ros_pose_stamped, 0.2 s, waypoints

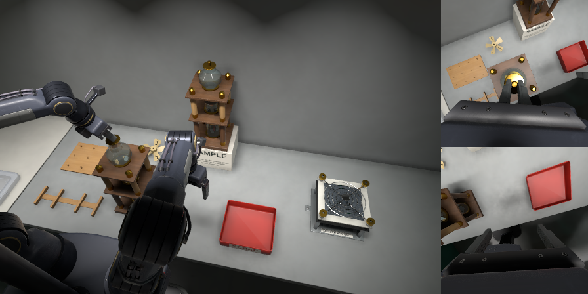R 329 -261 1109, 1 1 -100, -21 -98 -1, 100. L 411 20 1211, 31 -15 -94, -46 -89 0, 13. Base. Camera -118 -473 1887, 63 15 -77, 21 -98 -2
right_pose: {position: {x: 0.3294, y: -0.2605, z: 1.1092}, orientation: {x: -0.995, y: 0.104, z: -0.002, w: 0.003}}
right_gripper: {position: 0.1003}
left_pose: {position: {x: 0.4107, y: 0.0197, z: 1.2115}, orientation: {x: 0.957, y: -0.231, z: 0.170, w: 0.039}}
left_gripper: {position: 0.0127}
base: {forward: 0.0000, left: 0.0000, turn_left: 0.000}

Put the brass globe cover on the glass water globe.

right_pose: {position: {x: 0.3297, y: -0.2590, z: 1.1095}, orientation: {x: -0.995, y: 0.105, z: -0.002, w: 0.003}}
left_pose: {position: {x: 0.4108, y: 0.0198, z: 1.2117}, orientation: {x: 0.957, y: -0.231, z: 0.170, w: 0.039}}
left_gripper: {position: 0.0000}
base: {forward: 0.0002, left: -0.0001, turn_left: 0.000}
